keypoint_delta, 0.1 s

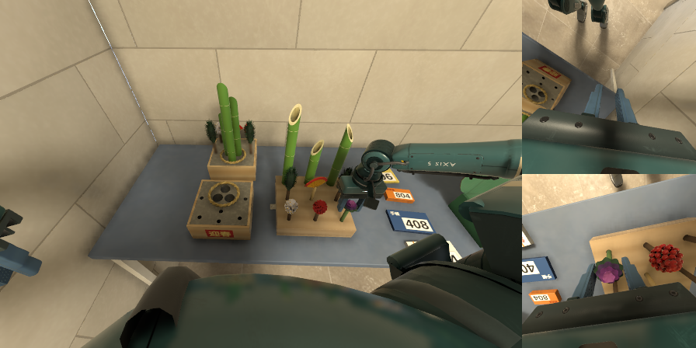R 275 503 343, 0 100 -1, -100 0 0, 45. L -350 292 91, 1 100 0, -93 0 -37, 24. Base. Head -22 46. Camera 636, 0 72 70, 100 0 0

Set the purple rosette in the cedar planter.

R479482473495500500504500500 B500500500
